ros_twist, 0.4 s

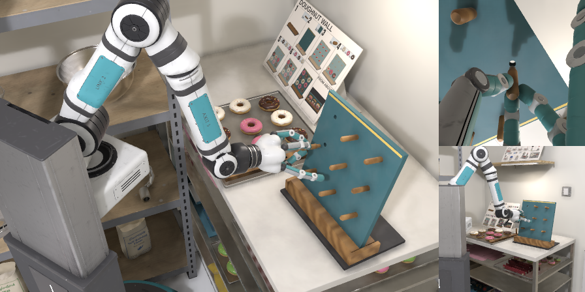R 412 -433 221, 83 -51 -24, 20 -12 97, 7, tips 0 -11 146, 97 -32 142, 7 10 146, -7 9 146, -89 -29 145. Base. Camera -563 -835 1146, 62 43 -66, 54 -84 -3

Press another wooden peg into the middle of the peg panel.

twist: {linear: {x: 0.021, y: -0.015, z: -0.005}, angular: {x: 0.00, y: -0.02, z: 0.02}}
gripper: {position: 0.009}
thumb: {thumb_x: 0.000, thumb_y: 0.000, thumb_z: 0.000}
index: {index_x: 0.000, index_y: 0.000, index_z: 0.000}
middle: {middle_x: 0.000, middle_y: 0.000, middle_z: 0.000}
ring: {ring_x: 0.000, ring_y: 0.000, ring_z: 0.000}
little: {little_x: 0.000, little_y: 0.000, little_z: 0.000}
cmd_vel: {linear: {x: 0.000, y: 0.000}, angular: {z: 0.000}}
